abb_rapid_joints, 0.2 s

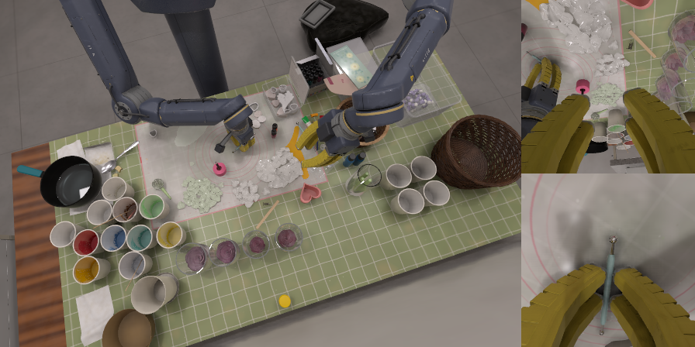R joints 38 -4 -73 91 84 -131 -3, 398 154 3, 0 1 -100, -76 -65 0, 6. L joints 70 66 -72 105 127 -85 -22, 550 340 258, 8 -47 -88, 99 16 0, 31. Camera 795 225 931, -29 -1 -96, 5 100 -3
T_ROB_R: MoveAbsJ [37.5,-3.8,-72.8,91.4,83.6,-131.4,-3.2], vmax, fine, tool0;
T_ROB_R: g_MoveTo 6.2;
T_ROB_L: MoveAbsJ [70.3,66.4,-72.3,104.5,127.2,-84.6,-22.3], vmax, fine, tool0;
T_ROB_L: g_MoveTo 31.1;

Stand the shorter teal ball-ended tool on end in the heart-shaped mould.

T_ROB_R: MoveAbsJ [37.2,-1.4,-73.4,94.6,85.1,-132.5,-1.5], vmax, fine, tool0;
T_ROB_R: g_MoveTo 6.9;
T_ROB_L: MoveAbsJ [70.3,66.4,-72.3,104.5,127.2,-84.7,-22.2], vmax, fine, tool0;
T_ROB_L: g_MoveTo 30.2;
